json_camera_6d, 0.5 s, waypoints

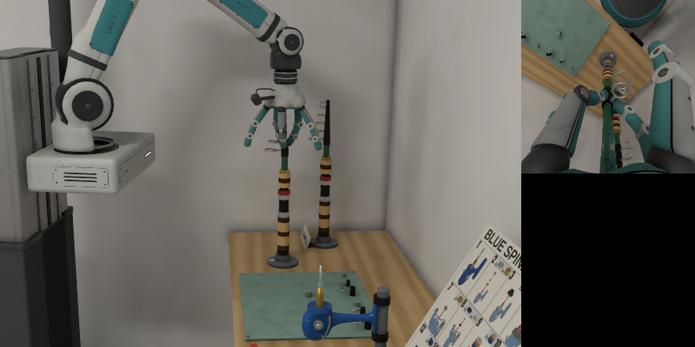R 61 -81 1770, 0 97 25, 21 -24 95, 10, tips 0 -13 146, 89 -29 145, 7 10 144, -8 11 145, -89 -29 145. Camera 681, 1 -97 -25
{"arm": {"position": [0.061, -0.081, 1.770], "rotation": [-0.978, -0.057, 0.200, 0.208, -0.244, 0.947], "gripper": 0.010, "thumb": [0.000, -0.013, 0.146], "index": [0.089, -0.029, 0.145], "middle": [0.007, 0.010, 0.144], "ring": [-0.008, 0.011, 0.145], "little": [-0.089, -0.029, 0.145]}}

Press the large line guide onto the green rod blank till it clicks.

{"arm": {"position": [0.062, -0.086, 1.769], "rotation": [-0.976, -0.063, 0.207, 0.217, -0.244, 0.945], "gripper": 0.000, "thumb": [0.000, 0.009, 0.130], "index": [0.090, -0.029, 0.145], "middle": [-0.004, -0.006, 0.133], "ring": [0.004, -0.005, 0.133], "little": [-0.090, -0.029, 0.144]}}
